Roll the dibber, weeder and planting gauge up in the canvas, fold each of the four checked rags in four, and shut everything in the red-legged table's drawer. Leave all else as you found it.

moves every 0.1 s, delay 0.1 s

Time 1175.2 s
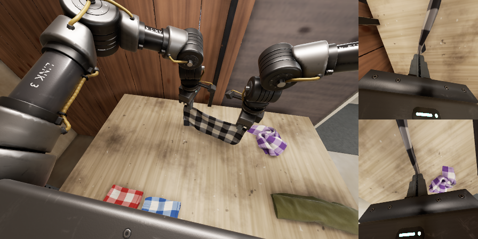C550 R567615336507599511550487586002e611519304 L516615365507599512450514414002e458523338

R500504499 L500504499
R499508498502501499500 L499508498501500499500
R498511497 L498511497502500498500
R496514494502500498500 L496513494503500498500
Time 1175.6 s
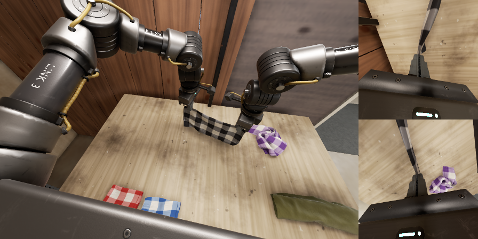C550 R566618335508599513550485585002e610521305 L516618364508599514450516415002e456525339

R494514490503500498500 L494514490503500498500e491503502
R491512485504500498500e489504506 L492513485503501498500e489504503
R489511481503500498500e486503507 L489511481503501498500e486504503
R487510478503500498500e483503509 L486510478503500498500
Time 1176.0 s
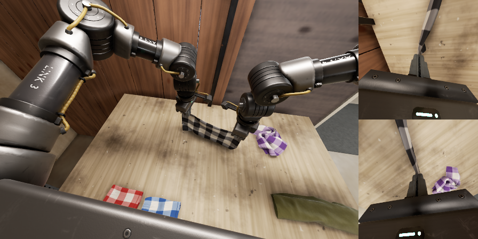C550 R563623329510598518549479584002e606523308 L513623359511598518451521416002e451527340

R486510476503500498500e481504510 L485510476503500499500
R486510476e479504510 L485510476502500499500
R487510477502500499500 L487510477501500499500
R487512478 L487512478501500499500
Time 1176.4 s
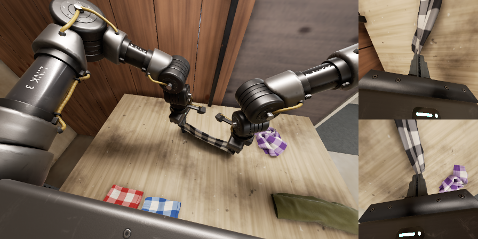C550 R558628320512597521549475584002e597525312 L507628349513597521451525416002e447529341

R487514479 L488514479
R489516481 L489516481
R490517482 L490517482
R490517483 L490517483
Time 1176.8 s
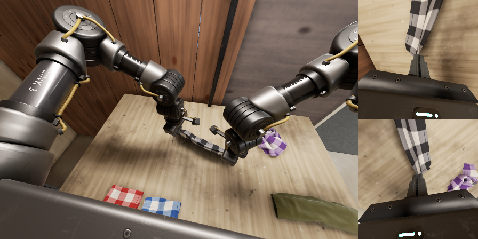C550 R553634312512597522549475584002e589531316 L503634341513597522451525417002e445533342

R490517484 L490518483
R491517485 L490517484
R491516485 L491516485
R492515486 L492515487501500500500
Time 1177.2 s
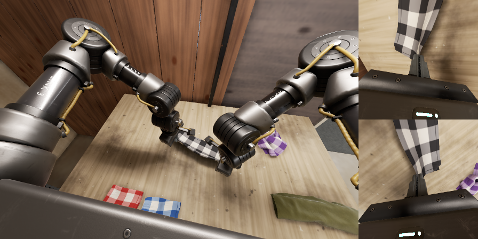C550 R549641305512597522549475584002e580538318 L499641334513597522451525416002e445539343

R493514487 L493515488e504511501
R493515488 L494515488e505511501
R494514489501500499500 L494514488e504512501
R494513489 L494513489e503513501
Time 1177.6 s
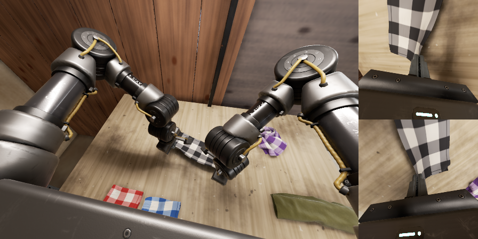C550 R546648300513597522549474584002e572546320 L496648329513597523451526417002e446545343

R494512490 L494512490e501511500
R495511491 L494511491
R495510492 L495510492
R496509493 L497509493
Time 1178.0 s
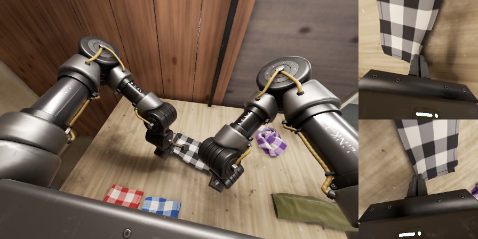C550 R544652296513597522549474583002e565551320 L494652326513597522451526417002e447549343

R497507494 L497507494
R498505496 L497505496
R499503498 L498503498
R499501499 L499502499
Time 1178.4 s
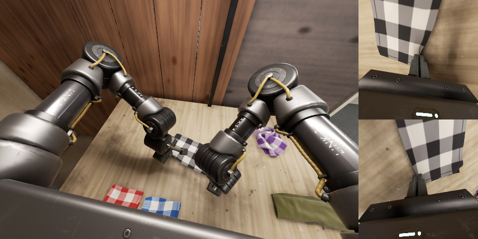C550 R543654295513597522549474583002e563554320 L493654324513597523451526417002e447551344

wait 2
R500500500
hold
R500500500499500501500
L500500499499500501500
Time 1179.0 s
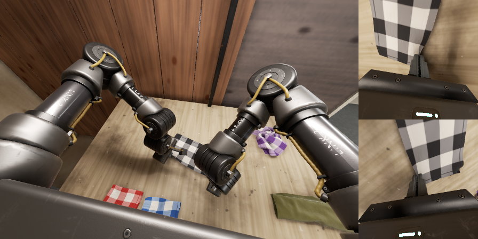C550 R543654294513597522549474583002e563554320 L493654324513597523451526417002e447552344

R500500499498500501510 L500500498497500502510
R499500498496500502507 L499500498496500502506
R498500497495500503513 L498500497495500503513
R498500496494500504500 L498500497494500504500
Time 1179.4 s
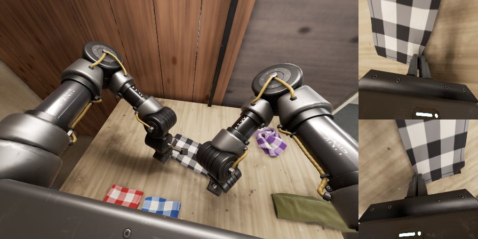C550 R542654294511598518549479584008e569554320 L492654323511598519451521416012e447551344

R498500495493500504515 L498499496493500504515
R498500495493500504500 L498499495493500504500
R497500495494500504505 L497499495493500503505
R496500494494500504500 L496500494494500503500
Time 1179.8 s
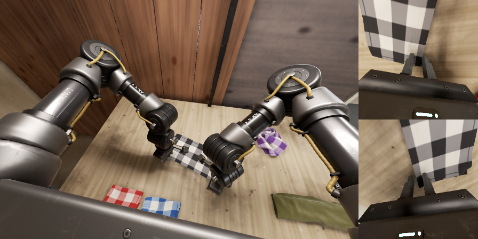C550 R541654292505599509550489586028e578555319 L491654321505599509450511414028e446550344

R495500492495500503500e509499500 L495500493495500503500
R495500491496500502500 L495501491497500502500
R495499490497500501503 L495500491498500502503
R494499490498500501500 L494500490498500502500
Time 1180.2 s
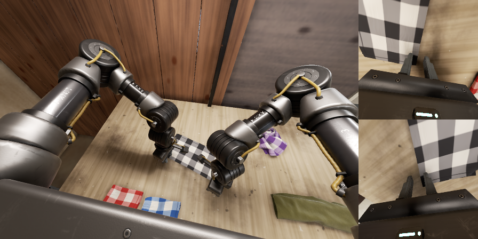C550 R540654289502600503550497586031e580555319 L489654318502600503450504414031e446550343

R494498491499500501500 L495497490498500501500
R494495492499500501500 L496495490498500501500
R495490493499500501505 L497490492499500500505
R495486495 L498486493499500500500
